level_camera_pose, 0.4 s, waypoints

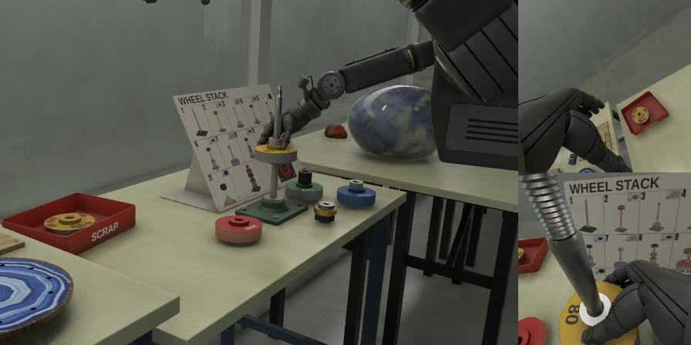R 45 304 1332, -35 74 -57, -66 24 71, 67, tips 11 1 105, 17 79 107, 3 82 105, -10 81 102, -23 78 91. L -139 -19 1023, 0 100 0, 95 0 -31, 81, tips 13 10 103, 18 -89 104, 3 -90 105, -11 -90 102, -24 -88 86. Base. Camera 1207, 1 27 96, 100 -5 0
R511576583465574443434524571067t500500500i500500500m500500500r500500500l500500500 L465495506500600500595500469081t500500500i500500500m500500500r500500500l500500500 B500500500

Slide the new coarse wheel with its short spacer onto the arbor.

R512597583464574444436524573052t503531498i500485501m499487500r500496500l500501500
